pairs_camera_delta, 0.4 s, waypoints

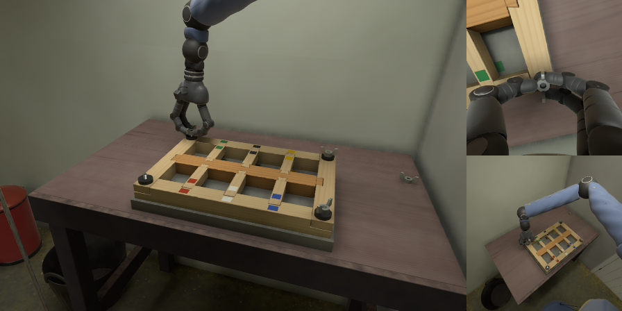R -139 -72 1055, -10 91 41, -83 -31 47, 10, tips 0 -22 158, 15 10 161, -15 10 159. Base. Camera 499, 3 -89 -45

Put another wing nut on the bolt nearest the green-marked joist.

position x=+1 y=+1 z=+1 rotation rx=-3.3 ry=+25.0 rz=+11.0 grip=+4 thumb thumb_x=+0 thumb_y=-3 thumb_z=-1 index index_x=+0 index_y=+3 index_z=+0 middle middle_x=+0 middle_y=+2 middle_z=+0
